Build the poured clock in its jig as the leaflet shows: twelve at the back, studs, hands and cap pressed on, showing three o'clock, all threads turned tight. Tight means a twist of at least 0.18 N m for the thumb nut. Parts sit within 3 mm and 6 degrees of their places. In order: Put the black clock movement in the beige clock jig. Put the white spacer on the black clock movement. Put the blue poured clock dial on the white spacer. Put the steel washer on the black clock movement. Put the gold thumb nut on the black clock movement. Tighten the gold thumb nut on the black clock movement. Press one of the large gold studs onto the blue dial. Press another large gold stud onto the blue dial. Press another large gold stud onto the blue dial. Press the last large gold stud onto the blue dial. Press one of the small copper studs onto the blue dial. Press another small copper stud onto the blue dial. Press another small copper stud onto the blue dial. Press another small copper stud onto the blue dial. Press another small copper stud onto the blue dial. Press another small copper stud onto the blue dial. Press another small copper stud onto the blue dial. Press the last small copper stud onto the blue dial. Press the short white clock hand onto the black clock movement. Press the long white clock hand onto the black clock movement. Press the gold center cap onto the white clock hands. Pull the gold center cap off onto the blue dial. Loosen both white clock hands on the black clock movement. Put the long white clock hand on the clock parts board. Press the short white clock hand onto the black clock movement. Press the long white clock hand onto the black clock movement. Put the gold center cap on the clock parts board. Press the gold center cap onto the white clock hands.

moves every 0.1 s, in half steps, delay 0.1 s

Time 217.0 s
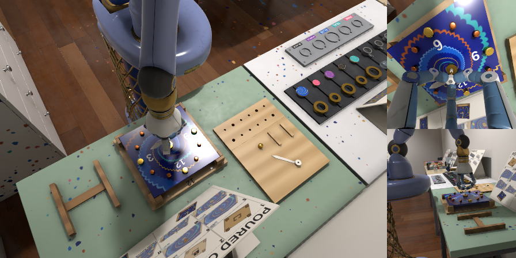C560 R481663331500600500590500457012t500485632i511506632m488507632e489536379

hold
R502502499
R503508501
R503514501
R500518500
R500520500499498498500
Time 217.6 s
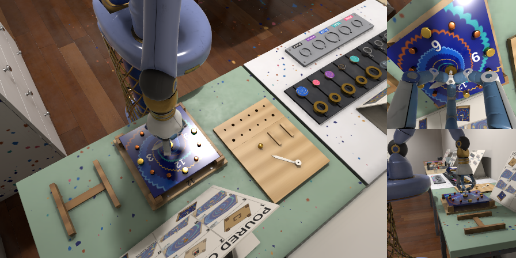C560 R482666331500600500590500457012t500485632i511506632m488507632e490536378

R500520500
R498516501500500500500
R500512500
hold
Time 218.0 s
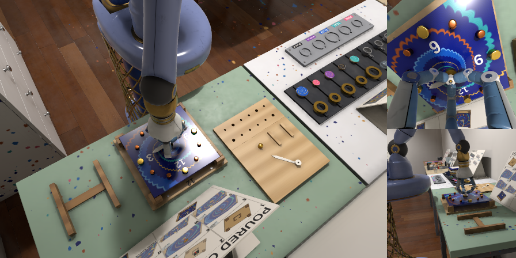C560 R482670331500600500591500458012t500485632i511506632m488507632e489539375

hold
hold
R500510500i482489484m519487483
R498520501
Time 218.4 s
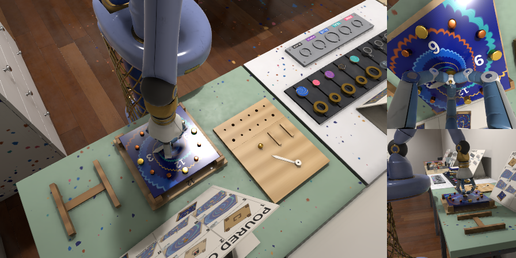C560 R482670331500600500591500458012t500485632i511506632m488507632e490539375

R500518500
R500522500i481489483m520488483
hold
R500518500t500511494i485492489m516491489
R500510500t500504498i494497497m506496497
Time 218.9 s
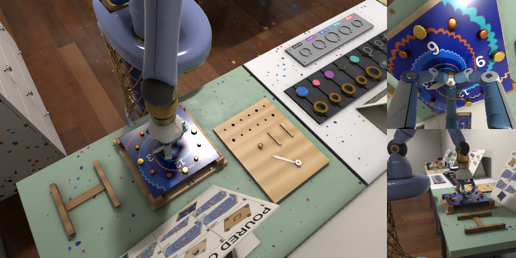C560 R482672331500600499591500458012t500485631i512506631m488507631e490540374

R500502500t500499501i500500501m500500501
R500500500t500498500i501500500m499500500
Rt500497500i502501500m498501500
Rt500497500i502501500m498501500
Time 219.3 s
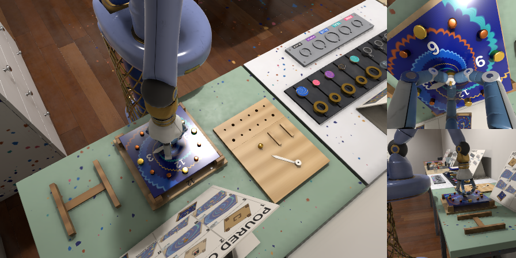C560 R482672331500600500591500458013t500484631i512507632m487507632e489540374

Rt500495500i506503500m495503500
Rt500497501i506504501m495503501
Rt500498501
R500496500
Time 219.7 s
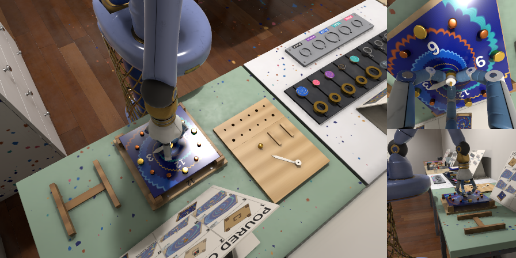C560 R482672331500600500591500458022t500480631i516509632m484509632e489540374

R500480500
R504460501500502500500e508480527
R529446497500510500500e523478539
R559442494500520500500
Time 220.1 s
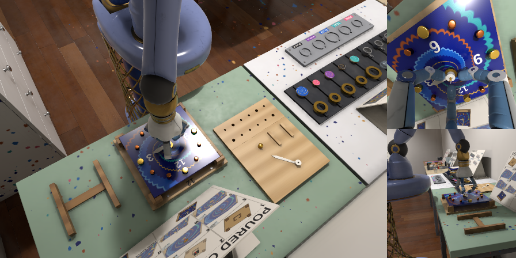C560 R482667331500600500590500457028t500478632i519511632m481511633e490537377

R589454490502526499500
R610474488502530499500
R621486485500530500500
R625492485500530500500
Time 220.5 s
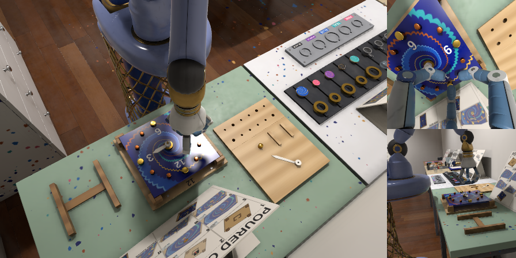C560 R496658329500600500583500444028t500478632i519511632m481511633e499535385

R624494486500530500500
R622498486501532497500
R622500486499532498500e566544508
R620504487499530498500
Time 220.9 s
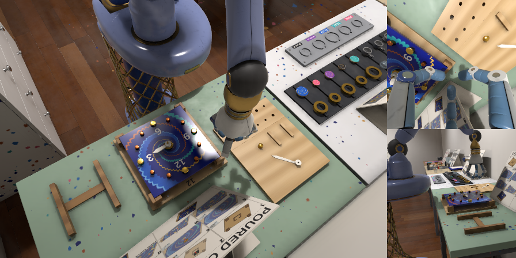C560 R524656326499600500568500426028t500478632i519511632m481511633e513542387

R622508486499530498500
R621514485499530498500
R617522486499530498500
R615534486499530498500
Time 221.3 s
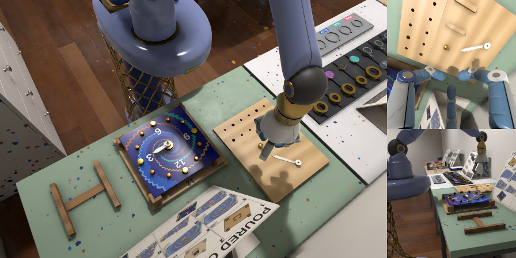C560 R553658323499600500546501411028t500478632i519511632m481511633e527555388

R599550487499528498500
R578562488499526496500
R546558492499520496500
R520546496499514498500
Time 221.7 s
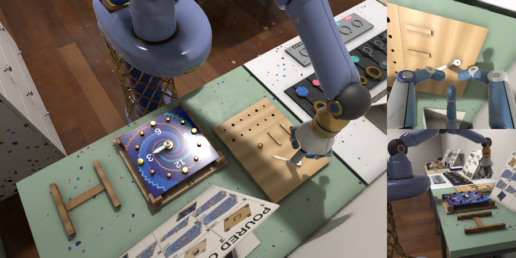C560 R574666321499600501528501404028t500478632i519511632m481511633e536574384

R505526496
hold
hold
hold
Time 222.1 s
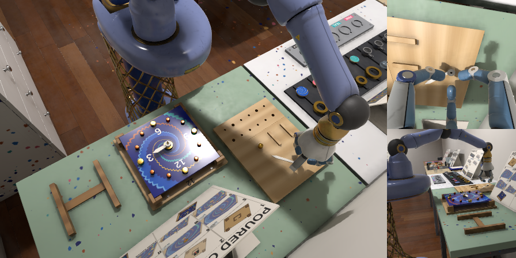C560 R578674320499600501520501402028t500478632i519511632m481511633e537580382

hold
R500514500
R500530500
R500534500
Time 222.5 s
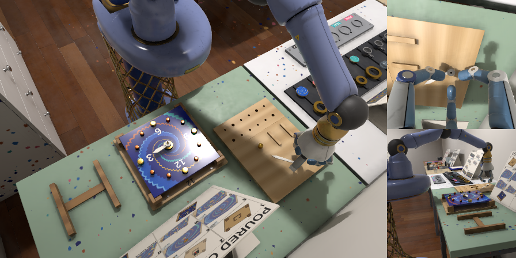C560 R578675320500600500520500402028t500478632i519511632m481511633e537580382

R500528500499502498500
R501514502
hold
R500500500
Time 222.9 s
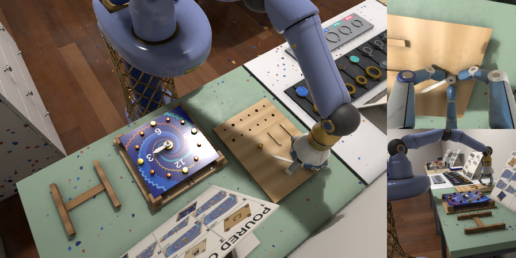C560 R578681320500600500519500402028t500478632i519511632m481511633e538583381

Rt500503500i498499500m502499500
R498500501t500505500i496498500m504498500
Rt500505500
Rt500504500i496497500m504497500
Rt500503500i496497500m504497500
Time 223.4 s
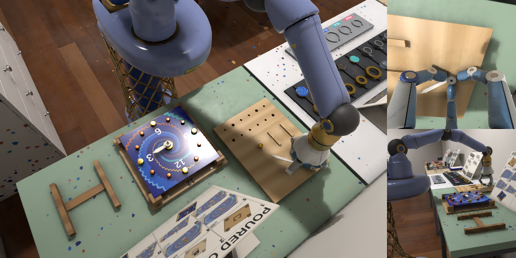C560 R578681320501600500519500402021t500483632i517510633m484509633e538583382

Rt500503500i496497500m504497500
Rt500504500i496498500m505498500
Rt500502498i496498497m505498497
Rt500507494i488494490m512493490
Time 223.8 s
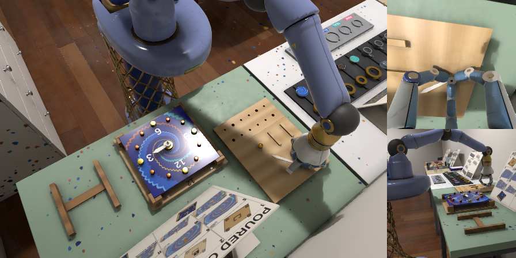C560 R578681320501600500519500402014t500486633i514508634m487507634e538583382

Rt500512489i481490483m518489482
Rt500513490i481489483m519489482
Ri482490485
Rm519489483
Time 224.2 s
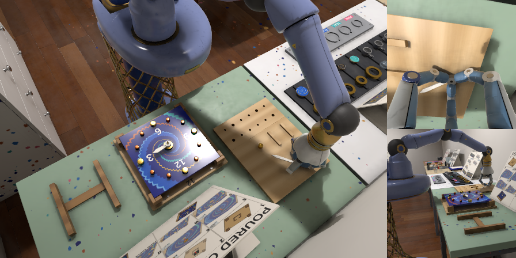C560 R578681320501600500519500402012t500486631i512507631m488507632e538583382

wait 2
R498484501500492500500
R494466500500480500500e499478511
R476450503498464501500e494452513
R458444505498452501500e481430512
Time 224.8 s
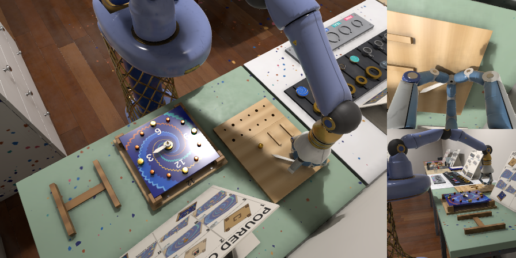C560 R578678320501600500526500403012t500486631i512507631m488507632e538581382

R437450505500444500500
R423462508501440502500
R414472508501438502500
R411478510501438502500
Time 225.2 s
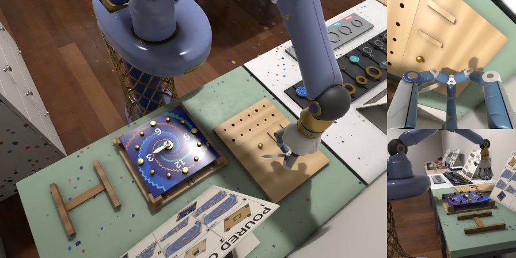C560 R567668321501600499557499418012t500486631i512507631m488507632e532564385

R409484510501438502500
R409490510501438502500
R407494511501436502500
R406494509501436502500
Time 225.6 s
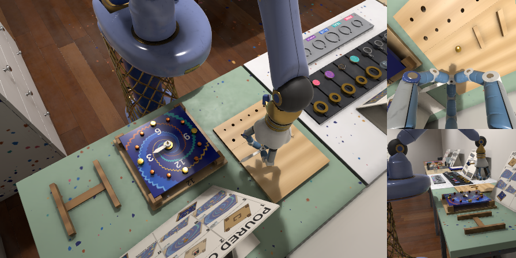C560 R546664324501600500591499458012t500486631i512507631m488507632e520551383

R408496508501438502500e447466492
R411498510501438502500e449470491
R411500510501438502500e444472490
R409500510500438500500
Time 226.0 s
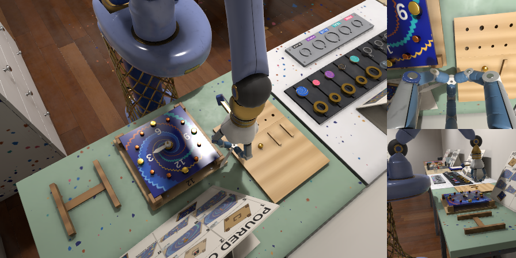C560 R526663326501600500600499505012t500486631i512507631m488507632e508543381

R409500510500438500500
R409498510499438503500
R409500510499438503500
R411500510501440502500
